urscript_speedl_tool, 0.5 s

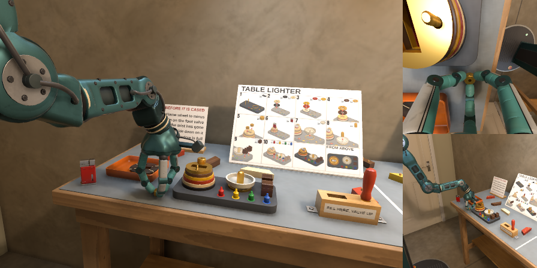R -95 281 570, -4 100 -5, -67 -6 -74, 19, tips 0 -17 152, 15 9 152, -16 9 152. Base. Camera 300, 1 24 97, 100 -4 0

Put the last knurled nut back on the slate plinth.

speedl(in_tool([0.005, -0.001, -0.072, 0.00, 0.00, 0.02]), a=5)
rq_move(252)
set_thumb([0.000, 0.012, -0.005])
set_index([-0.015, -0.009, -0.009])
set_middle([0.016, -0.008, -0.009])
set_base([0.000, 0.000, 0.000])
